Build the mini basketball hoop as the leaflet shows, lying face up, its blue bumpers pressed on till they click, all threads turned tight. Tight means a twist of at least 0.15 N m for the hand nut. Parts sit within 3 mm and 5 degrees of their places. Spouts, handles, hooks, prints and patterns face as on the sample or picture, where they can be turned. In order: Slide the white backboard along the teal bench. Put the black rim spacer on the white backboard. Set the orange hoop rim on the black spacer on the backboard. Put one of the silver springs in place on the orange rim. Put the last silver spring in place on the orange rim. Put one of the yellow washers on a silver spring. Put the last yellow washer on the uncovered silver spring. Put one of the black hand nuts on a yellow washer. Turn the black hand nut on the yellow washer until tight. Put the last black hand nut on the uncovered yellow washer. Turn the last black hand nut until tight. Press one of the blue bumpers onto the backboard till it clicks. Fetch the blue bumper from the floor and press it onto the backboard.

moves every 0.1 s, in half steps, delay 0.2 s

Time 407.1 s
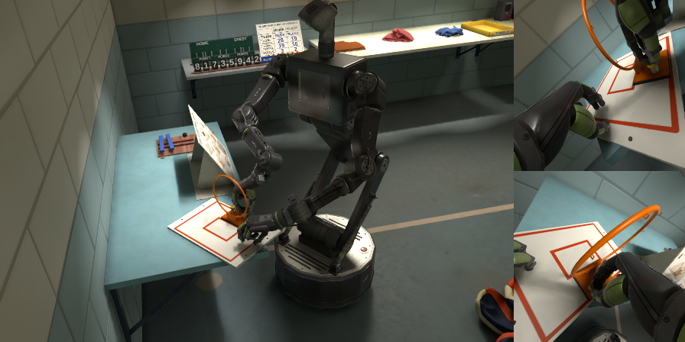C530 R473735591499600491404501529016t513530624i524562625m506561625r490540563l479539556e477675663 L478744554460591504591541491030t515475624i524431625m506430625r490460566l478461559e579698590

R499498504501416508500t501496500i500505500m500505500l500500501
R501498506502394511500m500503500e413482564
R501498504502390511500m500503500r500500501
R500500502503390509500i500501500l500500501
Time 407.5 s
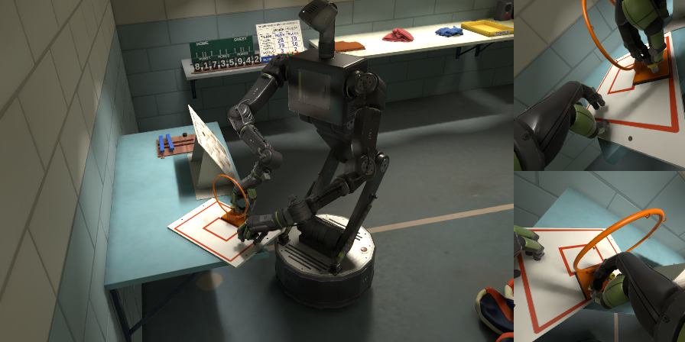C530 R473734591497600491401496484025t514527624i524567625m506566625r490540564l479539558e468673669 L478744554460591504591541491029t515475624i524431625m506430625r490460566l478461559e579698590

R500500502503390509500t501499500r500500501e434462563
R498498502502390511500r500500501
R498498500503398509500t501504500i500495500m501496500 Lt499513501
R498498500499432504500i500496500
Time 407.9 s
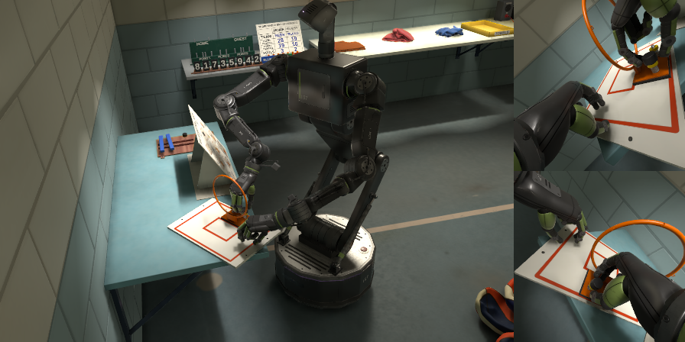C530 R473735591497600491445491417028t515526624i524568625m506568625r490540565l478539559e454665681 L478744554460591504591541491029t515475624i524431625m506430625r490460566l478461559e579698590

R496496497498478502500i500495500
R500498500499536496500t500503500i499500500m500501500e510514490
R502498500499584492500t500503500
R502498500498608489500t500502500i499498500m500499500e547542452
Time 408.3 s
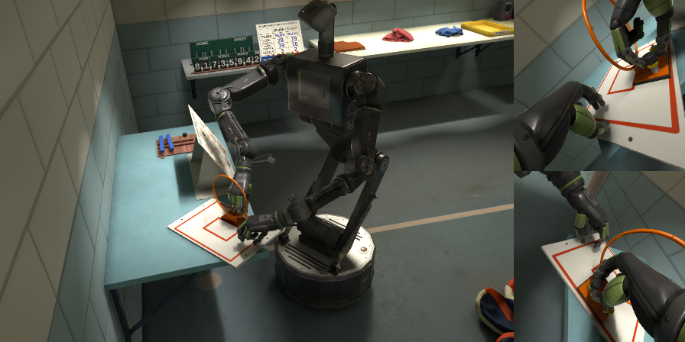C530 R472734591497600491462491408020t515530624i524565626m507565625r490540566l478539559e452663684 L478744554460591504591540491030t515476624i524431625m506430625r490460566l478461559e579698590

R500498500498612489500t500507498i500493499m500494499r500501498l501500499
R500498498497612491500t501513495i499490497m499492497r500500497l501500497e571534431
R502500500497612491500t502515495m499493497 Lt499512501
R500498498497612491500t504517495i499491498m500493498r500500497e586520430
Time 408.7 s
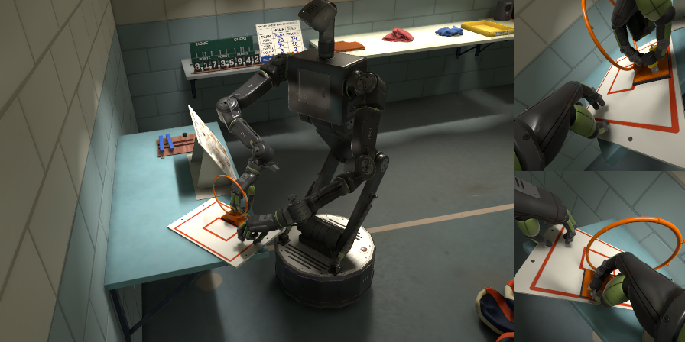C530 R473734591499600491411494454018t514531624i524564626m507563625r490540565l479539559e460670676 L478744554460591504591541491030t515475624i524431625m506430625r490460566l478461559e579698590

R496496497498606489500t503512497i499494499m500496499l500500499
R498498500499570494500t501504499i500498500m500499500r500501500l500500501
R498498500500524498500t500499500i500502500m500501500r500500502
R500498502501464504500t500497500i500504500m500504500 Lt500513502
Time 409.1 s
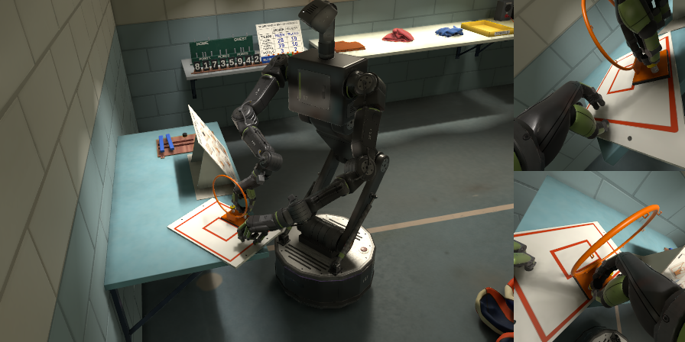C530 R473735591498600491405501532017t513531624i524562626m506562624r490540562l479539556e479675661 L478744554460591504591541491029t515474624i524431625m506430625r490460566l478461559e579698590

R501498504501416508500t501497500i500504500e430492549
R501500506502394511500
R499500504502390511500i500503500m500502500
R500500502503390509500t501498500r500500501l500500501e425470566 Lt500513501
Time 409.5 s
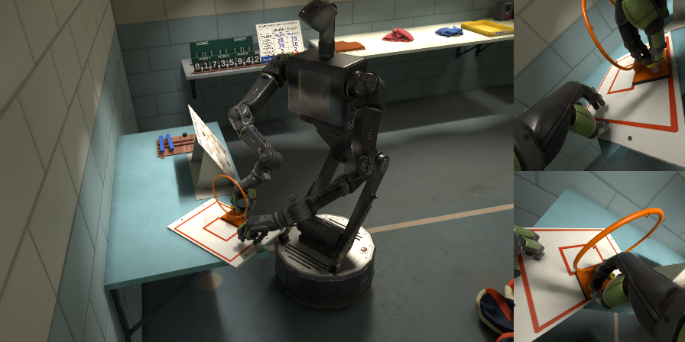C530 R473734591497600490400497494023t513528624i524566626m506566624r491540564l479539557e473674665 L478744554460591504591541491029t515475624i524431625m506430625r490460566l478461559e579698590

R498496502503390509500m500502501r500500502l500500502
R500498502503390509500e443456555
R500498500501396508500t501504501i500494500m500496501
R498496500499432506500
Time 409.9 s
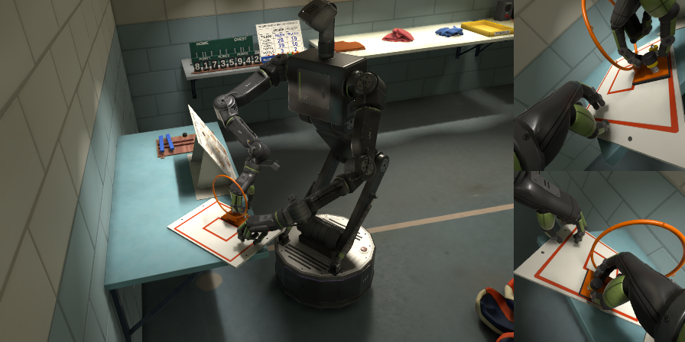C530 R472735591497600491437492423027t514526624i524568626m506568625r491540565l479539559e457668679 L478744554460591504591541491029t515475624i524431625m506430625r490460566l478461559e579698590

R496496497500478502500i500494500m500495500
R500500498499536496500t500505500i499500500m500499500
R502498500497584491500t500506499i499500499m500500499e530538471
R502498502498608489500t501507498i499495499m500496499
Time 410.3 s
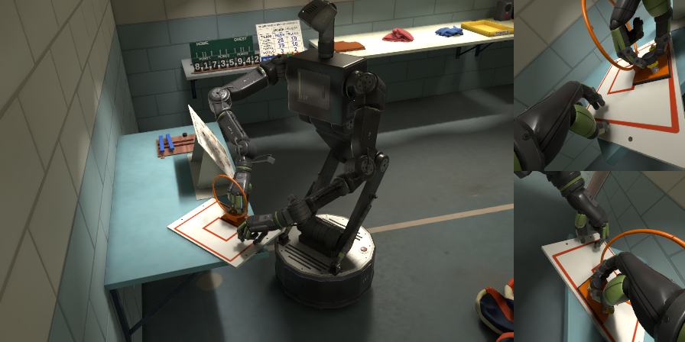C530 R472734591497600491462490408020t515529625i524564626m506564626r491540565l479539559e452664684 L478744554460591504591540491030t515475624i524431625m506430625r490460566l478461559e579698590

R500498498498612489500t502511497i499490498m500492497r499500498l500500498e560538438
R500498498498614489500t503516494i498487496m500490496r500500497l501500497
R502498500497614491500i498490497e579526431
R500498500497612491500t503518494i498490497m500492497r500500497l501501497
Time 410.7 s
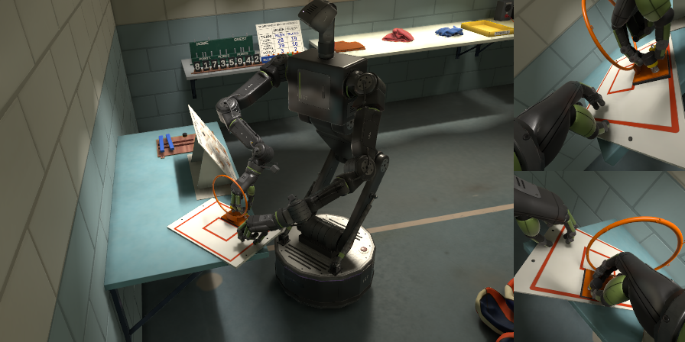C530 R473735591498600491412494454016t514531625i524563626m506562625r490540564l479539558e460670676 L478744554460591504591541491030t515475624i524431625m506430625r490460566l478461559e579698590

R498496498497606491500t502514496i499493498m500495498l500500498 Lt500512502
R500496500499572494500t501505499i500498500m500498500r499500500l500500501
R500498500500532498500t501499500i500502500m500501500r500500502
R500498500500510498500t501497500i500504500m500503500
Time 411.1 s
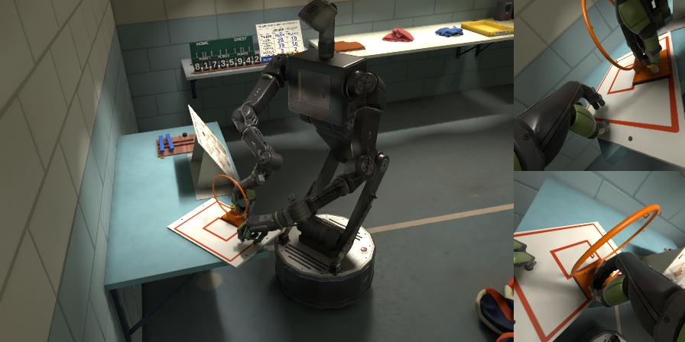C530 R473735591498600491404501529016t513531624i524562625m506562625r490540561l479540555e477675663 L478744554460591504591541491029t515475624i524431625m506430625r490460566l478461559e579698590

Rt501495500i500506500m500505500
Rt502495500i500506500m500506500r500500502l500500501
R500498502t501497500i500504500l500500502
R500498502500494502500i500501500m500502500r500500502 Lt499513501
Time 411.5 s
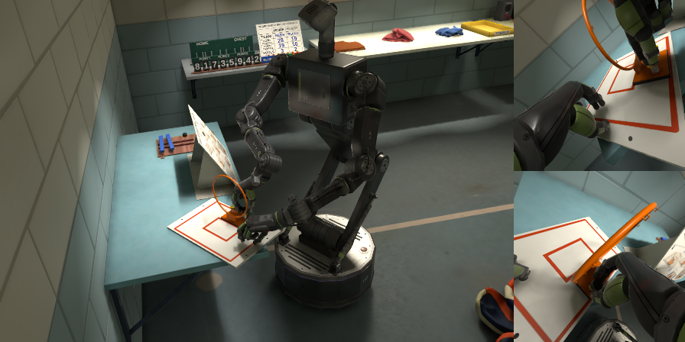C530 R473735591498600491407502536026t514526624i524568626m506567625r490540564l479539557e481675660 L478744554460591504591541491029t515475624i524431625m506430625r490460566l478461559e579698590

R500498502499464504500e466496520
R499500504501430506500l500500501
R499500506503414509500r500500501 Lt499514501
R499498504503412509500e432484553
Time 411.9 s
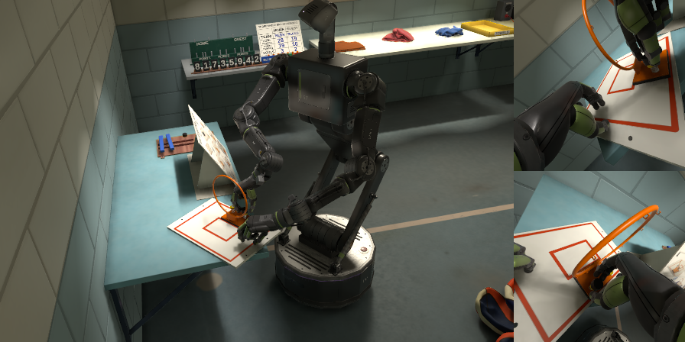C530 R473735591498600491401499510029t515525624i524569626m506569625r490540565l479539559e474675664 L478744554460591504591541491029t515475624i524431625m506430625r490460566l478461559e579698590

R500498502501412508500
R500500502501412506500
R498498502503412507500e446470551
R498498500503412509500
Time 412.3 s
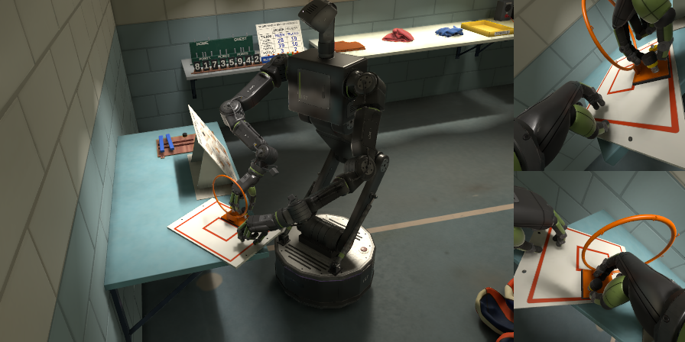C530 R473735591497600491416493447029t515525624i524569626m506569625r490540566l478539560e461671676 L478744554460591504591541491030t515475624i524431625m506430625r490460566l478461559e579698590

R498498500501412506500
R500498502501416506500t500505500i499494500m500496501e468464531
R498496500499444504500
R498498500500482500500t500505500i500494500m500495500
